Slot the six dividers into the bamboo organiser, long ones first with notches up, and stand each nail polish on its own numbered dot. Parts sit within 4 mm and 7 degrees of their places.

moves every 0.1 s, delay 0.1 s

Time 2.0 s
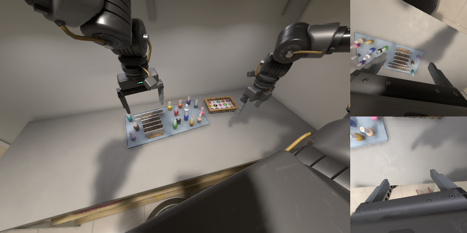C547 R588598351500600500592500540110e628510308 L473571325500600500408500460110e442477268 E477548

hold
Le497502502
Le492504505
Le488506508
Le488507508
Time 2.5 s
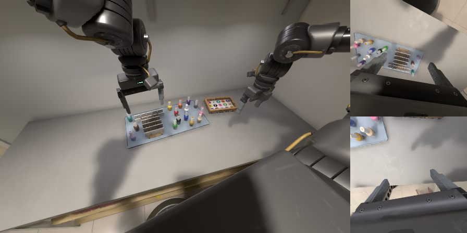C547 R588598351500600500592500540110e628510308 L473571325500600500408500460110e441478269 E477548

hold
hold
hold
hold
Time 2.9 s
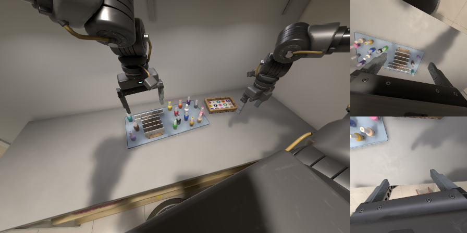C547 R588598351500600500592500540110e628510308 L473571326500600500408500460110e438479271 E477548

B500500496
B500500488
B500500478
R501500499 B500500469
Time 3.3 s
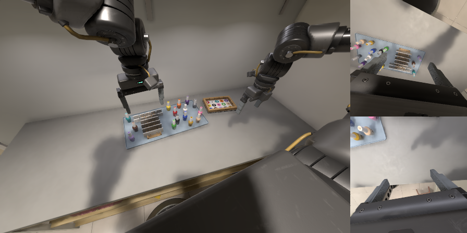C547 R588598351500600500592500540110e628510309 L473571326500600500408500460110e438479270 E477548

R502500499 B500500460
B500500452
R501500499 L501500500 B500500445
B500500439
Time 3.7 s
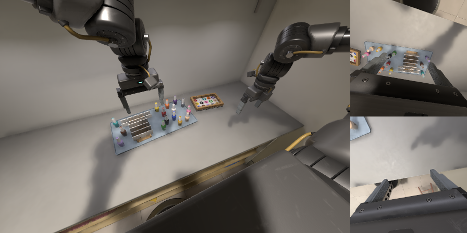C547 R588598351500600500592500540110e626510310 L473571326500600500408500460110e437479269 E477548

B500500432
R501499499 L501499499 B500500426
B500500423
B500500419
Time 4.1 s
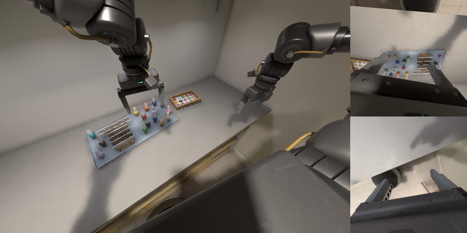C547 R589598350500600500592500540110e626510311 L473571326500600500408500460110e437479269 E477548

R500500499 B500500418
B500500416
B500500415
B500500417
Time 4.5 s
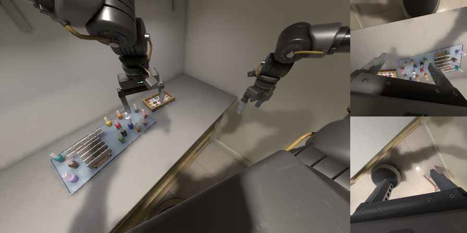C547 R589598350500600500592500540110e626511311 L473571326500600500408500460110e437479268 E477548

B500500420
B500500423
B500500427
B500500432
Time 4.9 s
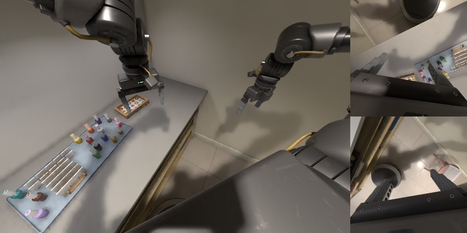C547 R588598350500600500592500540110e626511311 L473571326500600500408500460110e437479269 E477548

B500500438
R499500500 B500500445
B500500453
B500500461
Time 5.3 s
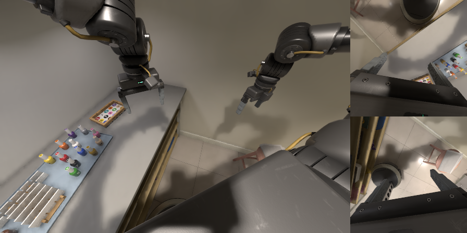C547 R588598350500600500592500540110e627511310 L473571326500600500408500460110e437479269 E477548

R498499500 L498500500 B500500470
B500500479
B500500489
R498499501 L498500499
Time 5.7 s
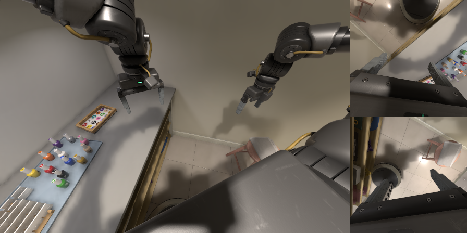C547 R588598350500600500592500540110e628510308 L473571326500600500408500460110e438479270 E477548

B500500499
B500500498
L500500500 B500500495
B500500494
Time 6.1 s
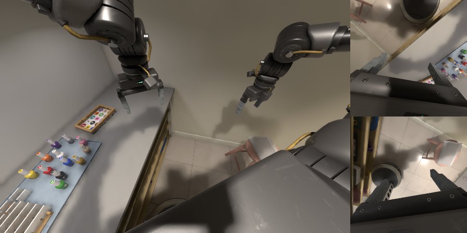C547 R588597351500600500592500540110e628510308 L473571325500600500408500460110e438479270 E477548

B500500492
B500500491
B500500489
B500500489
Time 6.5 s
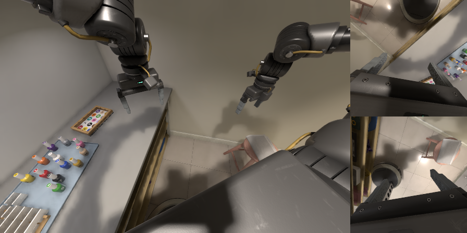C547 R588598351500600500592500540110e628510309 L473571325500600500408500460110e438479270 E477548

B500500487
B500500486
B500500485
B500500485
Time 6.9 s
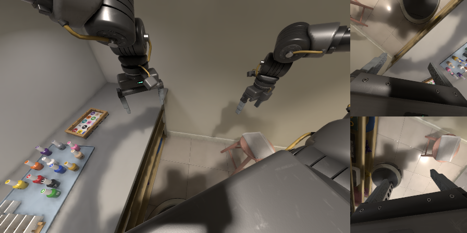C547 R588598351500600500592500540110e628510309 L473571325500600500408500460110e438479270 E477548

R500500500 B500500484
B500500483
B500500483
B500500482
